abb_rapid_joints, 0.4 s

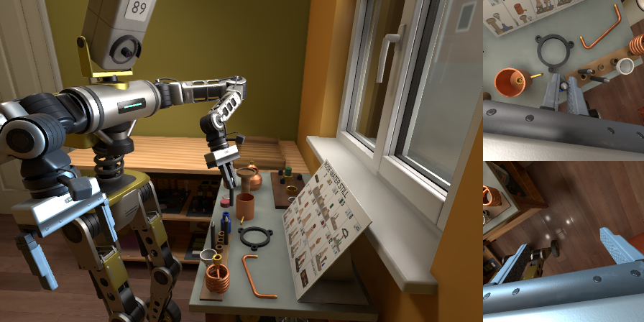R joints 134 102 -123 128 -95 93 -152, 323 -400 261, 20 0 -98, 0 -100 0, 110. L joints 97 38 -111 128 58 -67 79, 399 87 189, 40 -14 -91, -33 -94 0, 13. Torso joints 465. Base. Camera 695 -657 579, -31 88 -36, 94 34 2
T_ROB_R: MoveAbsJ [133.7,101.5,-122.8,127.7,-95.3,93.0,-152.4], vmax, fine, tool0;
T_ROB_R: g_MoveTo 110.0;
T_ROB_L: MoveAbsJ [97.0,38.5,-111.0,128.2,58.2,-66.7,79.0], vmax, fine, tool0;
T_ROB_L: g_MoveTo 12.8;
Set_torso [465.2];
Set_base [0.0,0.0,0.0];

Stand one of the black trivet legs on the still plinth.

T_ROB_R: MoveAbsJ [133.9,101.4,-122.6,127.6,-95.1,93.3,-152.4], vmax, fine, tool0;
T_ROB_L: MoveAbsJ [100.5,54.4,-113.6,126.4,61.3,-64.0,70.6], vmax, fine, tool0;
T_ROB_L: g_MoveTo 0.4;
Set_torso [463.9];
